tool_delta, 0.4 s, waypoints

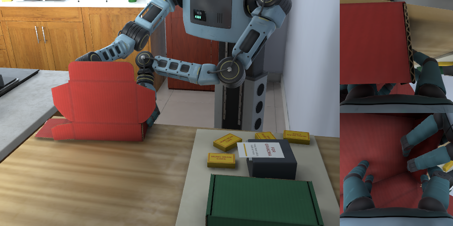R -177 567 1109, 44 89 -11, 89 -45 -7, 112, tips 19 -64 130, 19 67 130, -19 65 131, -19 -63 131. L -113 577 1120, -6 73 -68, 99 -1 -10, 30, tips 18 23 131, 19 -23 131, -19 -23 131, -19 23 131. Base. Camera 616, -2 44 90, 100 3 0

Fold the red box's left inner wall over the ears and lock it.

R501490518510500499488t500497500i500455505m500477505r500500500 L500499501500500500494t500495500i500505500m500504500r500495500
